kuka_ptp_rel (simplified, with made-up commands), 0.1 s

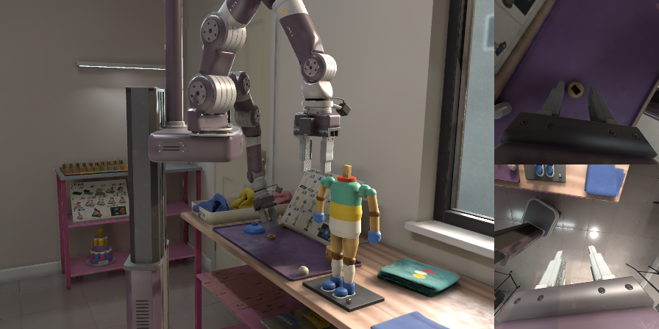R joints 40 14 16 119 1 30 97, 305 -392 447, 0 0 -100, 68 -73 0, 45. L joints 60 76 51 43 56 28 22, 299 427 67, 29 -28 -92, -70 -72 0, 46. Torso joints 990. Base. Camera 92 -1397 606, 5 99 -15, 100 -5 1

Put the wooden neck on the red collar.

L: PTP_REL {A1 -0.11, A2 -0.06, A3 0.04, A4 0.03, A5 0.08, A6 -0.02, A7 0.02}
